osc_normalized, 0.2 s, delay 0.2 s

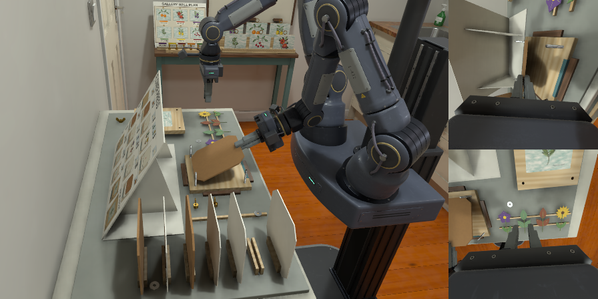R 443 -277 160, 0 0 -100, -2 -100 0, 20. L 383 -36 110, 88 -1 -47, -47 1 -88, 3. Base. Camera 635 825 656, -20 -82 -53, -98 19 7

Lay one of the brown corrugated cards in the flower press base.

[0.000, 0.000, 0.000, 0.000, 0.000, 0.000, 0.64, 0.001, -0.001, -0.011, 0.000, 0.000, 0.000, 1.00, 0.000, 0.000, 0.000]
